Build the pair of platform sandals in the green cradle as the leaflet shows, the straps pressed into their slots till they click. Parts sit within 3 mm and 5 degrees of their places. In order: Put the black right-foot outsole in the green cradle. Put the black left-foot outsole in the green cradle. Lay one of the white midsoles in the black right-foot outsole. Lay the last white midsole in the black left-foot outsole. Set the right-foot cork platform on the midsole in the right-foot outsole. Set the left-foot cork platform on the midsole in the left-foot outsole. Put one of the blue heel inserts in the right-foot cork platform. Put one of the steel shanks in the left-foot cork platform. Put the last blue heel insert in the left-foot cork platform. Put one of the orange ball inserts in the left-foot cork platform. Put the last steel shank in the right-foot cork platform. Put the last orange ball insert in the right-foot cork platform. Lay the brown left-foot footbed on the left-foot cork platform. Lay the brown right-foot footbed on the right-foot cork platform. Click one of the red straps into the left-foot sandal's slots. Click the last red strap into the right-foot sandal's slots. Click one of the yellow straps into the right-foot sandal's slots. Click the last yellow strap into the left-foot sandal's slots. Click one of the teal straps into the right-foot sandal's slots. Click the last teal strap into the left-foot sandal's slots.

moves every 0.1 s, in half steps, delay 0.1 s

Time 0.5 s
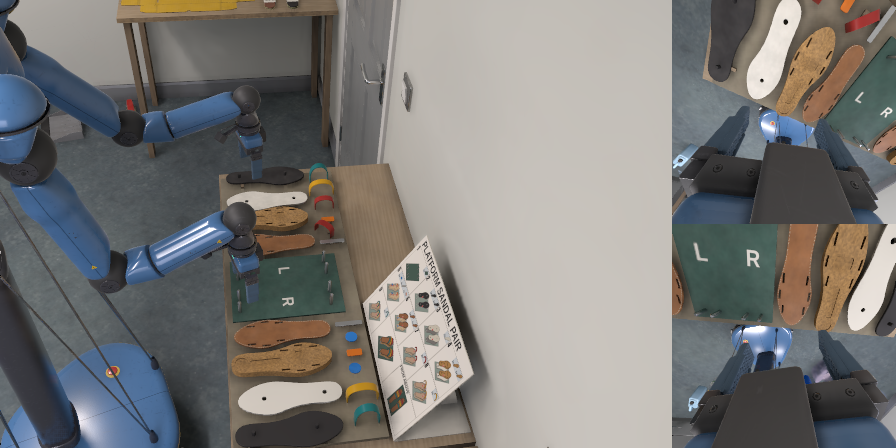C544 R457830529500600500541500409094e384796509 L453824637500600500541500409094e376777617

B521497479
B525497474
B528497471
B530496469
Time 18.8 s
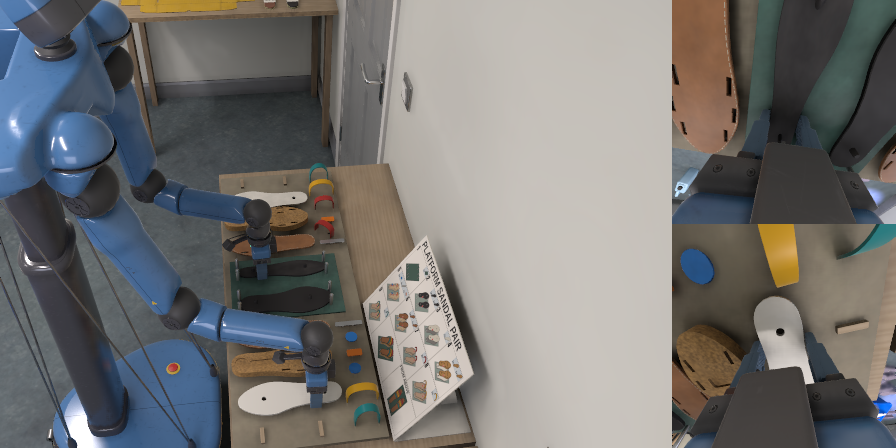C544 R502874480500600500508500400058e423809495 L462875580500600500519500402040e385815604

R500464500
R500436500
R498416502 L498498500
R495424507500492500500 L498490500
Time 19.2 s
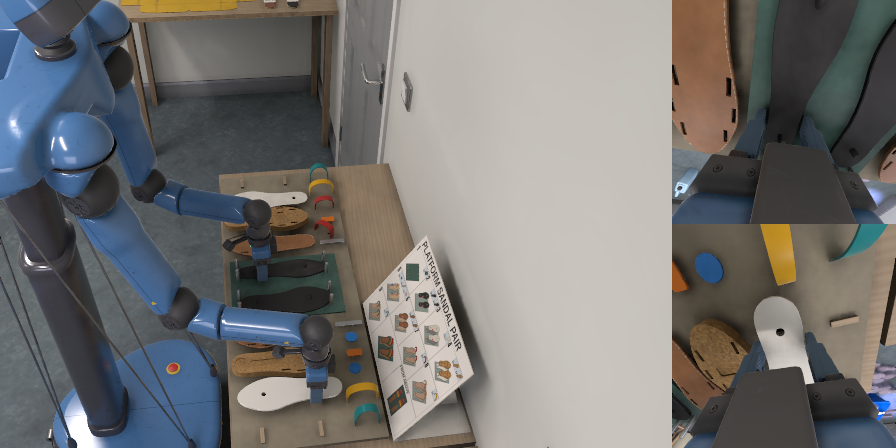C544 R502867480500600500508500400058e423809495 L462875580501600500519500402058e385815604

R491442516500480500500 L499482504500500500497
R482466534500456500500 L504468520
R474482552500432502500 L508458541
R468494566498418502500 L513462573
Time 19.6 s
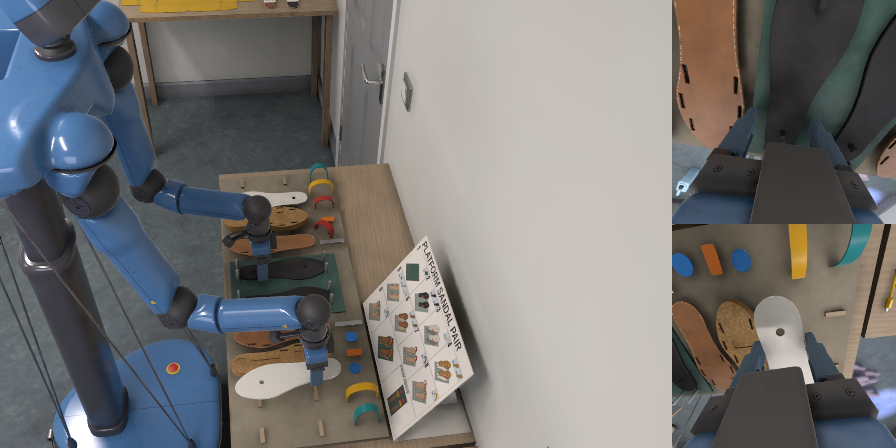C544 R500854484501600500525500403058e421810496 L462871582501600500519500402075e385815605

R465498570498414500500 L518476598
R463500571500412500500 L521488612
R465500568502412500500 L521494616
R465500568500412502500 L522496618
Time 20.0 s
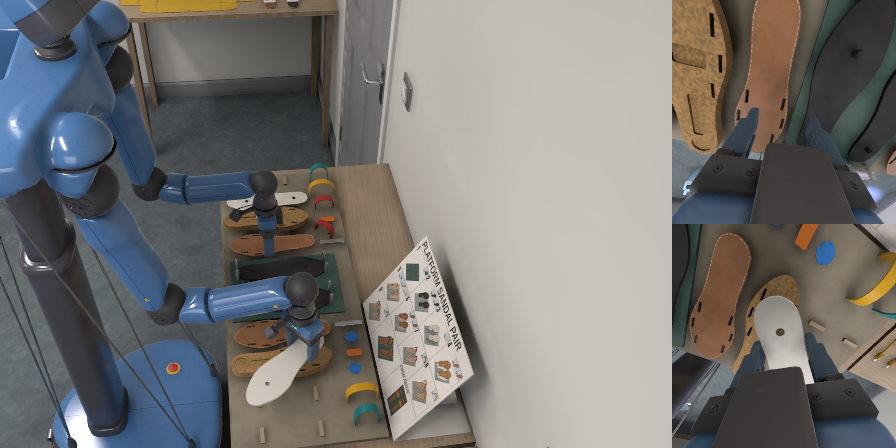C544 R492853499501600499579499438058e414812500 L466865601500600499519499402070e386815607

R465500568500412502500 L524498618
R467500568500412500500 L524498618
R465500568500412500500 L524498618
R465500568500412500500 L522498618
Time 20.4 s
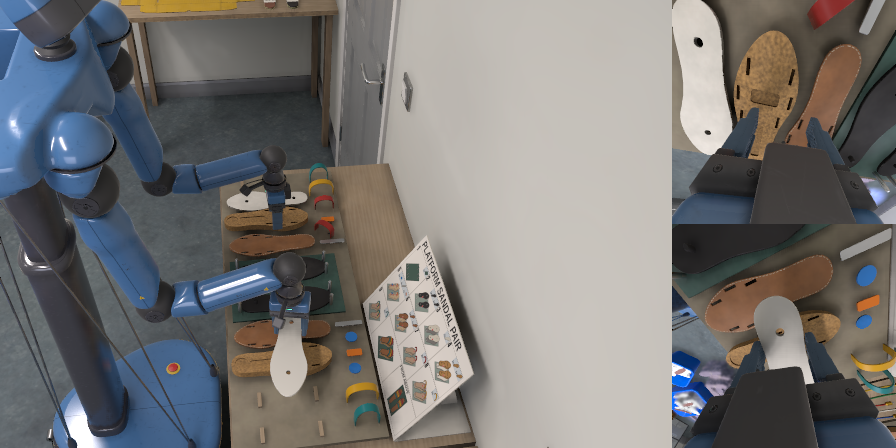C544 R485853514500600500600500501058e408814503 L471864627500600499519499402070e392814611

R463500569500412502500 L521498614
R465500568500412502500 L519498596
R465500568500412500500 L515500575
R465500568502412500500 L509504545
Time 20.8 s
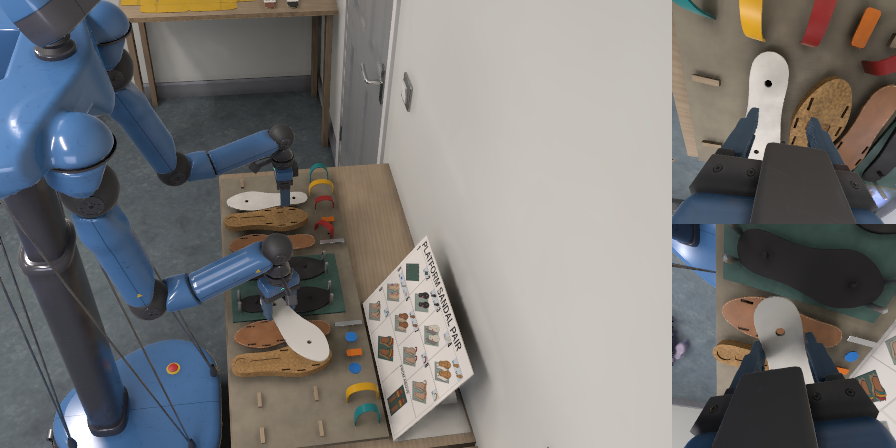C544 R477853529500600499577500564058e403815505 L475864651500600499519499402070e402811619

R464500566502412500500 L504508518
R466504564500414500500 L501508504
R469510559500422500500
R478526543500446502500
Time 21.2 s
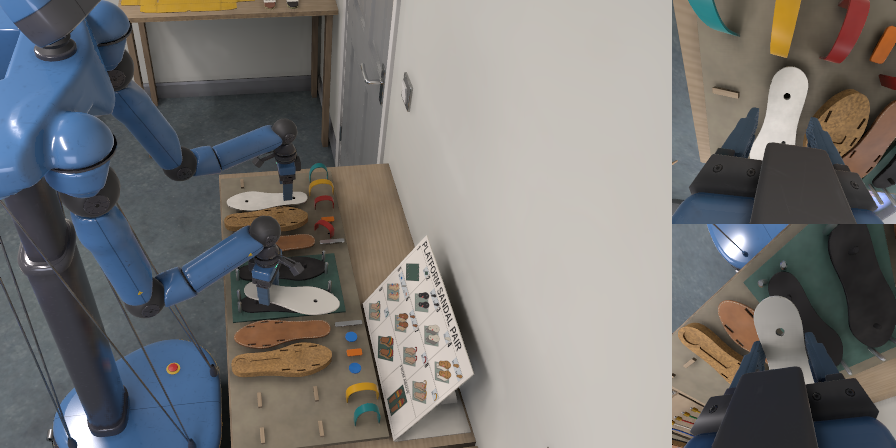C544 R469854544501600499521500598058e401815507 L476865657500600500519500402070e404810622

R488538523500470502500
R496538509
R498528502502498500500
R500514500
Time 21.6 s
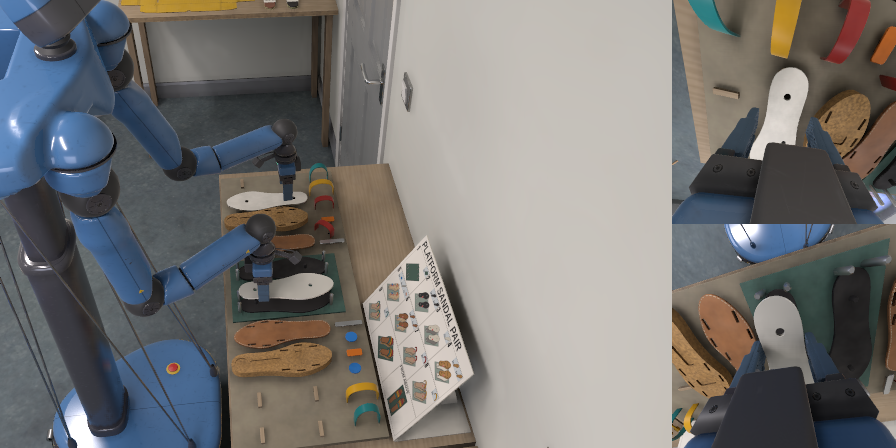C544 R466861551500600499493501600058e400815508 L476865657500600500519500402070e404810622

R500504498
hold
hold
hold
R500506500 L500508500500498500500
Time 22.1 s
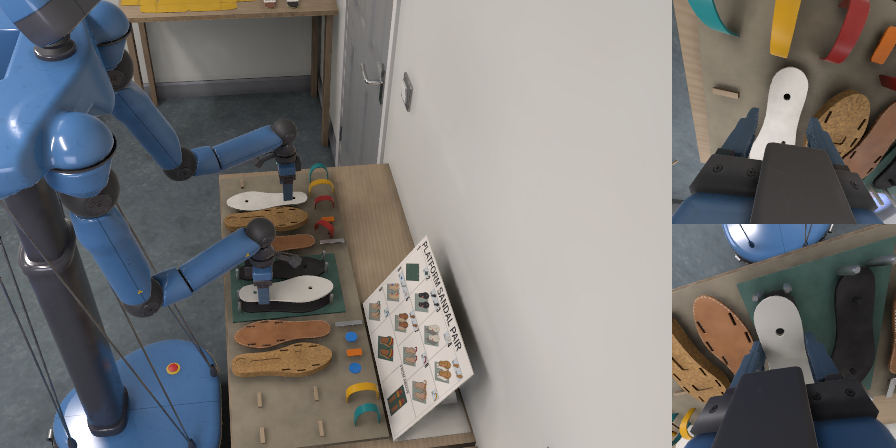C544 R466863551500600500493500600058e400815507 L476865657500600500519500402070e404810622

R498514502 L500518500
R498522502 L500530500
R498526500 L500536500
R500534498 L500530500
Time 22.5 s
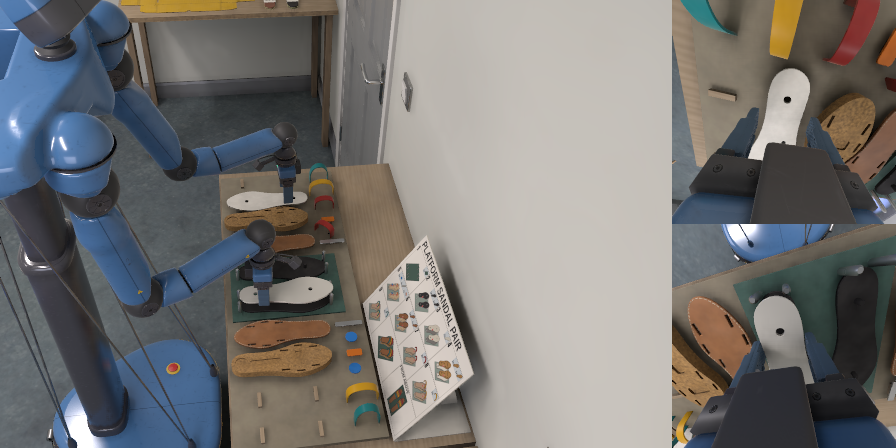C544 R466865551500600500493500600059e399815507 L476869657500600500520500402070e404810622

R502538500 L500518500500498500460
R502528500 L500508500500498500460
R500514500 L500502500500500500460
R500506498
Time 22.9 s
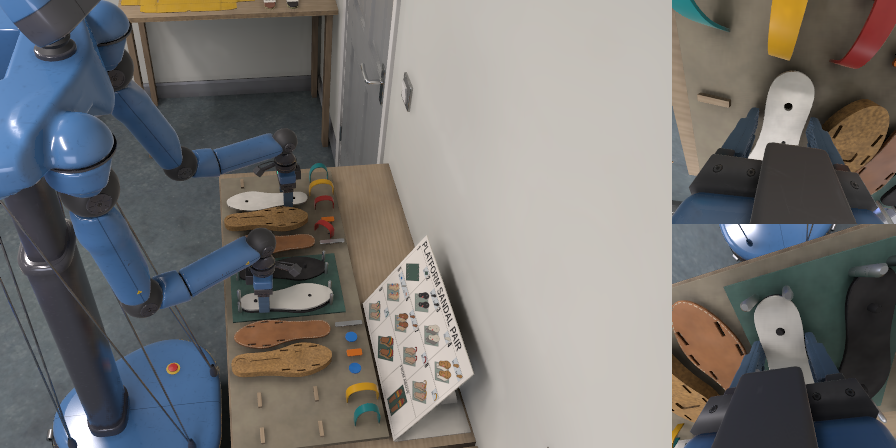C544 R466873551500600500492500600058e399815507 L476874657500600500521500402070e404810622

hold
L500498500500500500460
L500498500500500500490
L500498498500500500490
L500500498500500500490
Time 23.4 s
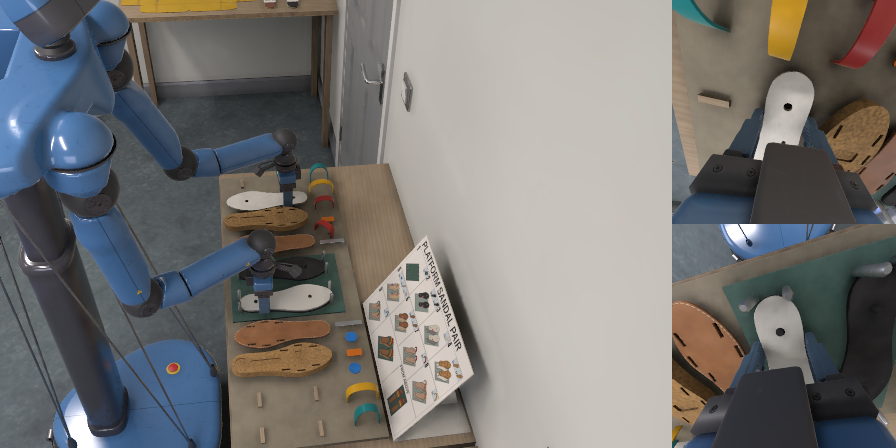C544 R466873551500600500492500600058e399815507 L476874657500600500521500402059e404810622

hold
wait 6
R500500500500500500500
hold
hold
